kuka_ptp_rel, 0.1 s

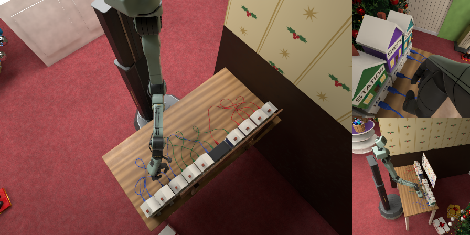R joints 52 13 81 -9 -62 64, 462 -470 75, 44 10 -89, -23 -95 -21, 9, tips 22 37 129, 24 76 130, 8 52 90, -13 48 80. Torso joints 788. Base. Camera 691 -550 1485, -26 28 -92, 80 60 -4

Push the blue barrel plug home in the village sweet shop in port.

PTP_REL {A1 0.42, A2 0.56, A3 -1.51, A4 -0.70, A5 1.34, A6 2.62}
GRIP(8.8)
